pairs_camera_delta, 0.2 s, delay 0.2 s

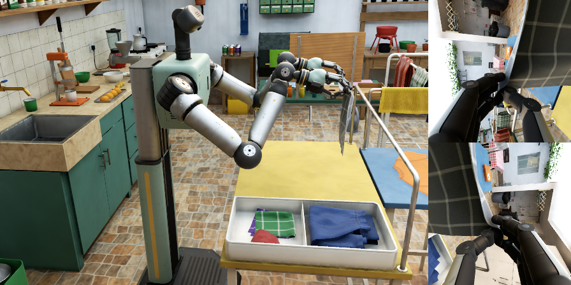R 487 -197 1512, 96 28 -8, 23 -89 -41, 0, tips 0 -9 146, 23 -4 144, 0 6 149, -23 -4 145. L 528 -281 1723, 96 28 -7, -23 88 41, 0, tips 0 7 146, 23 1 145, 0 -8 149, -23 2 145. Base. Camera 869, -4 -93 -37

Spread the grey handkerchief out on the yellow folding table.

R: position x=-1 y=+38 z=+15 rotation rx=+0.4 ry=-1.1 rz=+2.7 thumb thumb_x=+0 thumb_y=+9 thumb_z=-4 index index_x=+0 index_y=+0 index_z=+1 middle middle_x=+0 middle_y=-11 middle_z=-5 ring ring_x=+0 ring_y=+0 ring_z=+0 | L: position x=-1 y=+37 z=+17 rotation rx=+0.4 ry=-0.8 rz=+2.0 thumb thumb_x=+0 thumb_y=-11 thumb_z=-5 index index_x=+0 index_y=+0 index_z=+0 middle middle_x=+0 middle_y=+13 middle_z=-6 ring ring_x=+0 ring_y=-1 ring_z=+0 | base forward=+0 left=+0 turn_left=+0.0
